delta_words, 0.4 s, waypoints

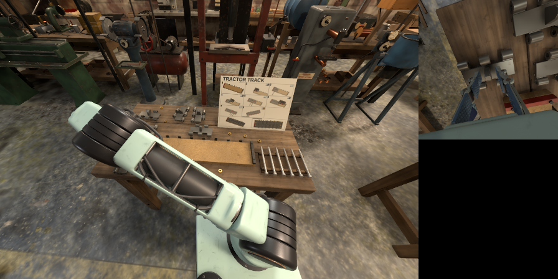R -422 600 380, 0 100 0, 8 0 100, 40. Base. Camera 641, 0 77 64, 100 0 0

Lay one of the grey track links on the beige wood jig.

R right 0 close 40
